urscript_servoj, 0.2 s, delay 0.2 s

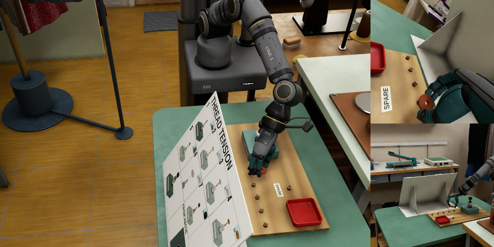R joints -13 45 -1 75 -47 47 94, 635 36 66, 9 1 -100, 62 -78 4, 25, tips 12 19 105, 20 57 106, 6 57 105. Torso joints 492. Base. Camera 1277 -230 840, -74 7 -67, 11 99 -2
servoj([-0.2276, 0.7874, -0.0114, 1.3067, -0.8200, 0.8282, 1.6481])
rq_move(175)
set_thumb([0.012, 0.019, 0.105])
set_index([0.020, 0.057, 0.106])
set_middle([0.006, 0.057, 0.105])
set_torso([0.492])
set_base([0.000, 0.000, 0.0000])

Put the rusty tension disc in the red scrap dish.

servoj([-0.2914, 1.1210, -0.0228, 0.8029, -0.8843, 0.7372, 1.6176])
rq_move(224)
set_thumb([0.013, 0.023, 0.104])
set_index([0.020, 0.055, 0.105])
set_middle([0.005, 0.056, 0.105])
